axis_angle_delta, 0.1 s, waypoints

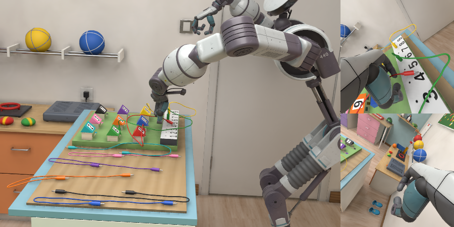R 523 -457 401, -1 1 -100, 100 0 -1, 8, tips 24 38 133, 27 78 136, 8 54 93. L 675 215 72, 10 1 -100, -13 99 -1, 7, tips 24 -39 134, 26 -78 135, 9 -54 92. Base. Camera 457 2134 688, 8 -96 -28, -99 -10 5

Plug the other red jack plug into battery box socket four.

right position: -0.1 0.0 0.0; gripper: 0.8; thumb: 0.0 0.1 -0.1; index: 0.0 0.0 0.0; middle: 0.0 0.0 -0.1
left position: 0.0 0.0 -0.1; gripper: 0.7; thumb: 0.0 0.0 0.0; index: 0.0 0.0 0.0; middle: 0.0 0.0 0.0
base: 0.0 0.0 0.0
